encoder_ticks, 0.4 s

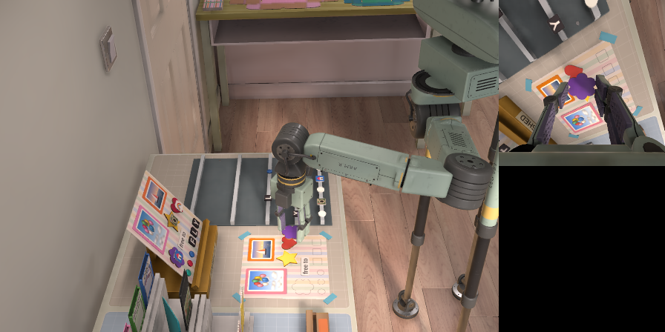R joints -71 100 79 108 77 97 103, 671 124 65, 0 -1 -100, -62 79 0, 45. Torso joints 558. Base. Camera 1050 1100 1031, -22 -77 -60, -95 32 -6
1238,3185,2951,3282,2921,3147,3217,45,558,0,0,2048

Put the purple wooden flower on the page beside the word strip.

1194,3167,2972,3171,2961,3155,3377,40,558,0,0,2048
